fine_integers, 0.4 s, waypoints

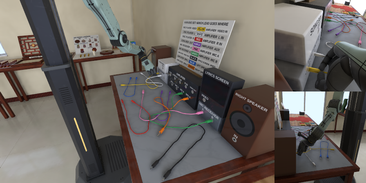R 574 224 823, 44 -3 -90, -23 -97 -8, 0, tips 20 45 129, 25 64 130, 8 54 76, -14 52 68. Base. Camera 17 -816 1310, 29 82 -49, 93 -37 -6
57406,22431,82347,-30106,3746,-7086,0,2034,4511,12857,2502,6422,12992,830,5376,7567,-1350,5190,6758,0,0,0

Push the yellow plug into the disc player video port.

57398,22441,82334,-30114,3736,-7079,0,2552,6456,11728,2908,4640,11886,830,5381,7560,-1349,5200,6761,-15,0,2
